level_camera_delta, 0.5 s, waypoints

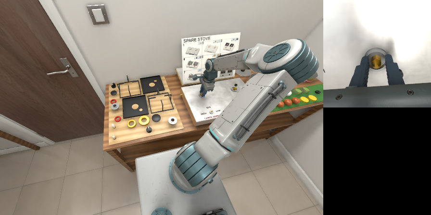R 275 635 575, -1 100 1, -17 -1 99, 26. Base. Head -14 54. Camera 728, 0 81 58, 100 0 0

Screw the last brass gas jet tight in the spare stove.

R500500500501386499500 B500500500
